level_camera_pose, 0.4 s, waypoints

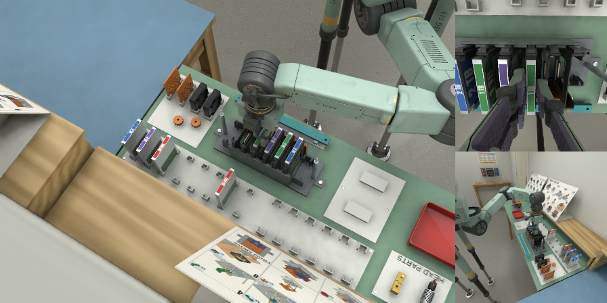R -11 1031 479, 0 100 -1, -86 0 51, 12. Base. Camera 1146, -8 92 39, 100 9 0
R497758370500600499414500551012 B500500500

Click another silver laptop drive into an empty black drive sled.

R497756370500600499414501551024
